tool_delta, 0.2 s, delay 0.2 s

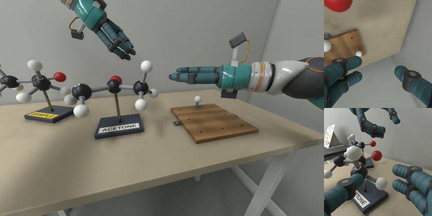R 45 50 316, -91 4 41, 41 6 91, 38, tips 0 -28 145, 12 27 147, -12 27 147. L -104 -15 420, 62 68 40, -14 -40 90, 44, tips 0 31 145, 12 -30 147, -12 -29 147. Base. Head 2 24. Camera 1031, 0 40 91, 100 0 0

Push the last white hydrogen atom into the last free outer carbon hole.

R455584446498486498501t500501501i500500500m500500500 L500500500500500500501t500500500i500500500m500500500
